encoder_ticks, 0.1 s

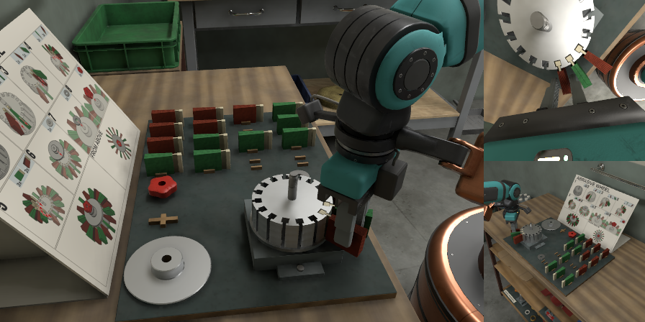R joints -26 4 104 0 72 -116, 628 273 77, 0 0 -100, -62 -79 0, 22. Camera 755 647 441, 2 -82 -57, -100 -1 -1
1755,2098,3226,2048,2866,725,22

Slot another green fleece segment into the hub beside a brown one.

1757,2093,3197,2048,2900,735,22
